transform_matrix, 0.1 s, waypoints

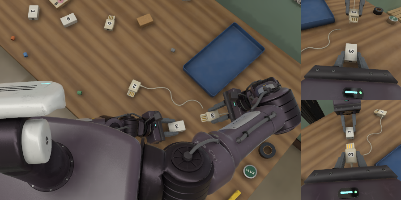R 381 -367 70, -21 66 -72, 95 31 0, 34. L 334 -226 20, 24 -74 -62, -95 -31 0, 37. Base. Camera -19 -172 1321, 33 3 -94, 10 -99 1
right matrix: -0.226 0.951 -0.213 0.381 0.684 0.310 0.660 -0.367 0.694 0.003 -0.720 0.070; gripper: 0.034
left matrix: 0.192 -0.950 0.244 0.334 -0.594 -0.311 -0.742 -0.226 0.781 -0.003 -0.625 0.020; gripper: 0.037
base: 0.000 0.000 0.000

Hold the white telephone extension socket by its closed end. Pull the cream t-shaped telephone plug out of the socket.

right matrix: -0.207 0.958 -0.196 0.385 0.689 0.285 0.667 -0.366 0.695 0.003 -0.719 0.072; gripper: 0.000
left matrix: 0.192 -0.951 0.244 0.334 -0.598 -0.310 -0.739 -0.227 0.778 -0.004 -0.628 0.019; gripper: 0.070
